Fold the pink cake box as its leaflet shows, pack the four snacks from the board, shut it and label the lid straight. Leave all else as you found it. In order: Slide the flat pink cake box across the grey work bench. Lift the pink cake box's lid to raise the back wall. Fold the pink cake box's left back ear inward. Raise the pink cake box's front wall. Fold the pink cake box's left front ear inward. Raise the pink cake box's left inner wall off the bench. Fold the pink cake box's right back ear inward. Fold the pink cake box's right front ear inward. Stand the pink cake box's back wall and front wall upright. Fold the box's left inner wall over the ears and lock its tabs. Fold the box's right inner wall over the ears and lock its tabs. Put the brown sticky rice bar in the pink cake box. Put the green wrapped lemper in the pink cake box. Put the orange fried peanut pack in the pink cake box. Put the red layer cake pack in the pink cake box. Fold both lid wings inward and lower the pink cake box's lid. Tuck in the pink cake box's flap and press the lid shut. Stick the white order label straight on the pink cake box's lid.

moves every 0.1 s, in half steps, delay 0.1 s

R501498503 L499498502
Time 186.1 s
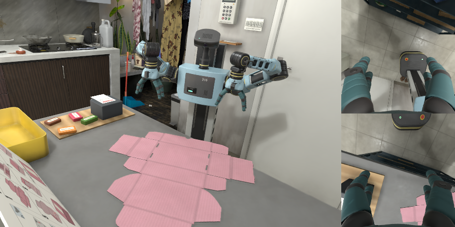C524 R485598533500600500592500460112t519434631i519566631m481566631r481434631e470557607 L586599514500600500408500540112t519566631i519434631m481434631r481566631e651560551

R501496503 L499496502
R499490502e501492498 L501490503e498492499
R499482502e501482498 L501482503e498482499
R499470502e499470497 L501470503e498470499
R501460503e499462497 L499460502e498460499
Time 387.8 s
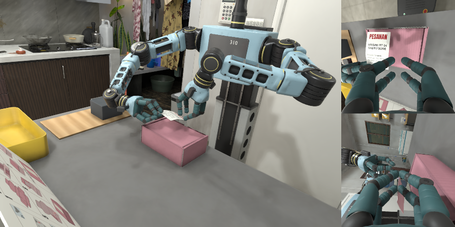C524 R498591452588504452490599490000t518495631i519508631m481506631r481493631e472551542 L525584443475594524568534435012t518514631i519486631m481487631r481514631e613543416

R501502503500500500500
R501500503i500497499
hold
hold
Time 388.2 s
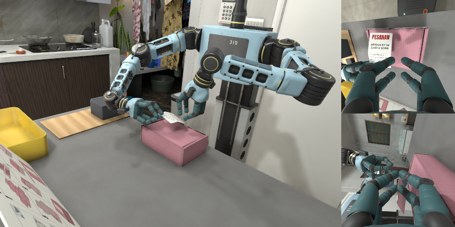C524 R498592452588504452490599490000t518495631i519508631m481506631r481493631e473552541 L525584443475594524568534435012t518514631i519486631m481487631r481514631e613543416

hold
Ri500497498m500495497
R500498504
hold
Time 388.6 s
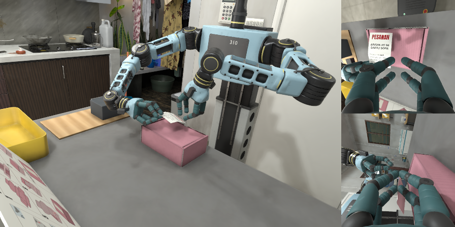C524 R498592452588504452490599490000t518495631i519509631m481506631r481493631e473552541 L525584443475594524568534435012t518514631i519486631m481487631r481514631e613543416

hold
Rm500495498
Rr500504498
hold
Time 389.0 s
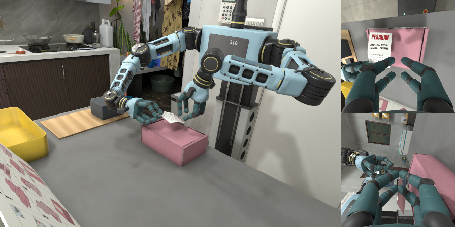C524 R498592453588504452490599490000t518496630i519509630m481506631r481493631e473552542 L525584443475594524568534435012t518514631i519486631m481487631r481514631e613543416

hold
R504500502493500501500
R505502503485498500500
R507502503473496501500
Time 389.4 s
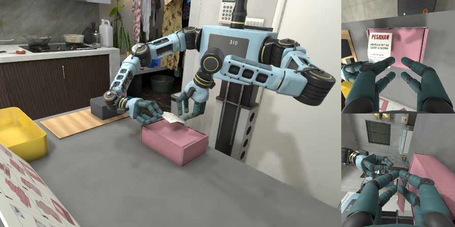C524 R498592453588503452490599488000t518496630i519509630m481506631r481493631e473552542 L525584443475594524568534435012t518514631i519486631m481487631r481514631e613543416

R508502506467496500500
R509502504463496505500
R507504503463498509500 L503500504
R505504503464498516500i500496499 L499506522497500492500
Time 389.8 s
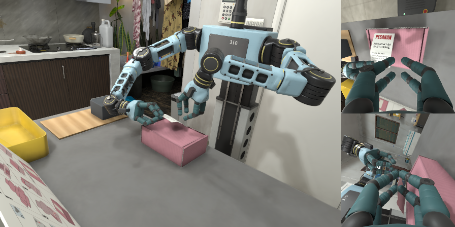C524 R499593453589495455489594469000t518496630i519509630m481506631r481493631e475556540 L525584443475594524568534435012t518514631i519486631m481487631r481514631e613543416

R502504501469500523500e502496492 L497512545493502481500
R501506503473502529500 L490522577490502469500
R500506504474504532500 L487528602487504461500
R502506505474504532500 L488534616487502456500
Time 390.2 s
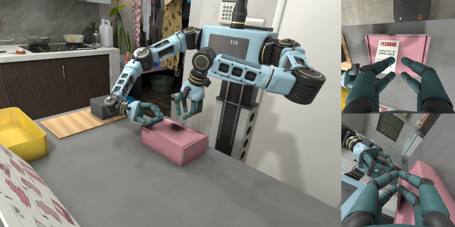C524 R499594453589499455477585452000t518496630i519509630m481506631r481493631e476556539 L524587451487597520571524433012t518514631i519486631m481487631r481514631e606543417

R506504507474504532500 L489534614486502458500
R506504507478504529500 L494542583490502469500
R506502505482504525500 L498550547493502481500
R505502503488504516500 L501542516
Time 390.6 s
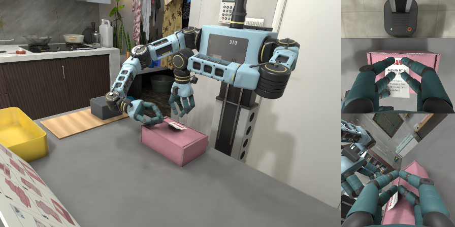C524 R500596454587508452461571441000t518496630i519509631m481506631r481493631e473554544 L522593468510599513573502431012t518514631i519486631m481487631r481514631e586543425

hold
R504500500498500504500
R504498502
hold
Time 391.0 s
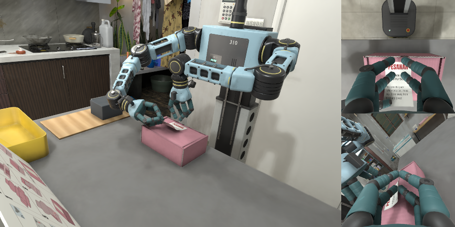C524 R500596454586511451457567439000t518496630i519509631m481506631r481493631e472553546 L522598469512598513573500431012t518514631i519486631m481487631r481514631e584545427

hold
L504520502
L504538502
L504542502
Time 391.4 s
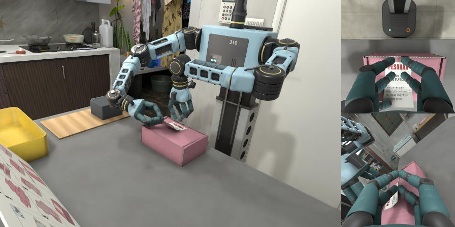C524 R500596454587511451457567439000t518496630i519509631m481506631r481493631e472553546 L522599469512599513573500431012t518514631i519486631m481487631r481514631e584545427

L503532499
L503524499
L502522501
L502516501
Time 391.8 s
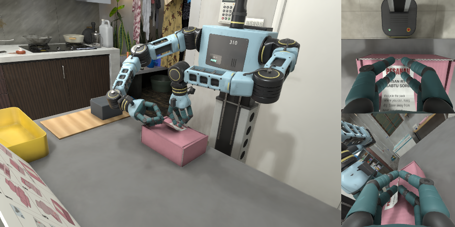C524 R500596454587511451457567439000t518496630i519509631m481506631r481493631e472553546 L522605469512599513573500431012t518514631i519486631m481487631r481514631e584548428

hold
Lm500499501r500500501
Rt500501499
Lm500498501
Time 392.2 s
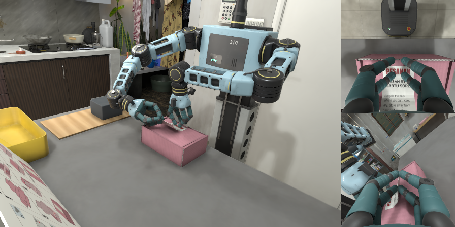C524 R500596454587511451457566439000t518495631i519509631m481506631r481493631e472553546 L522605469511599512573500431012t518514631i519486631m481487630r481514630e584548428

Ri500497499m500496498
Rt500497500i500501499m500500499r500500499 Lm500498502r500500502
Rt500490501i500508501m500507500r500494500
Rt500485501i500512501m500512500r500490500 Lm500498502
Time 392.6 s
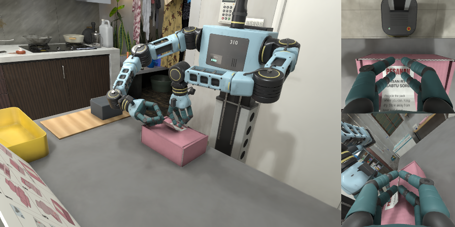C524 R500596454587511451457566439000t518493630i519509630m481506631r481492631e472553546 L522605469511599512573500431012t518514631i519486631m481487630r481514630e584548428

Rm500512501
Rt500494500i500506500m500510500r500494500 Lm500497502
Rt500499500i500501500m500506500
Rt500501500m500504500
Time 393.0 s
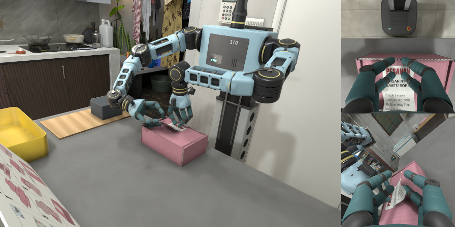C524 R500596454587511451457567439023t518480631i519519631m481518631r481483631e472553546 L522605469511599511573500431012t518514631i519486631m481487631r481514631e584548428

Ri500499500m500502500
Rt500501500i500499500
Rt500501500m500500501
Rt500501500i500499500m500499500 Lm500496501
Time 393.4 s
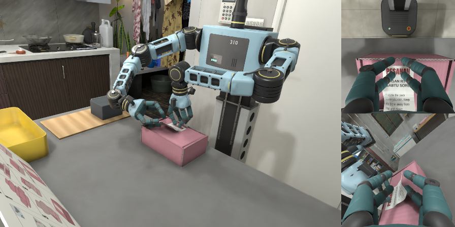C524 R500596454587511451457567439021t518481631i519519631m481520631r481482631e472553546 L522605469511599511573500431012t518514631i519486631m481487631r481514631e584548428

Rt500501500
R495496496t500501500i500499500m500498500r500501500
R492492489
R487488485
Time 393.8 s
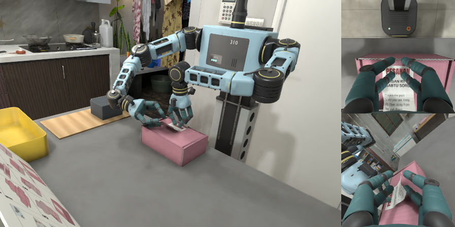C524 R500596454587511451457567439019t518482631i519518631m481518631r481483631e472553545 L522605469511599511573500431012t518514631i519486631m481486631r481513631e584548428

R483486483 Lm500497502r500502502
R485486484
R484486486 Lr500503502
R478488499
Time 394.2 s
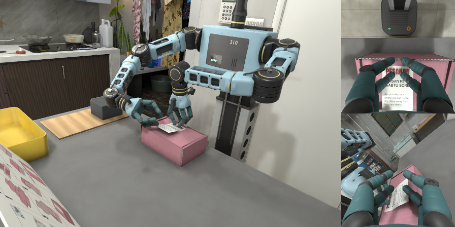C524 R497593451587511451457567439019t518483631i519517631m481517631r481483631e473553543 L522605469511599511573500431012t518514631i519486631m481486631r481513631e584548428

R467490518 Lr500503502
R445492547e487486523
R426492569 Lr500504502
R423494574
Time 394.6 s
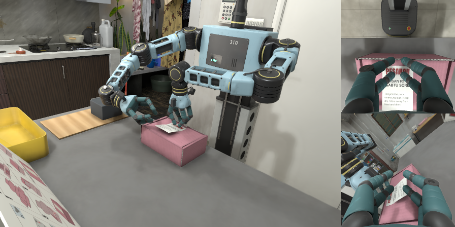C524 R490592455586511451457566439019t518483631i519517631m481517631r481483631e472552543 L522605469510599511573500431012t518514631i519486631m481486631r481513631e584548428

R435494564
R459496540 Lr500504502
R483498518 Lr500504502
hold
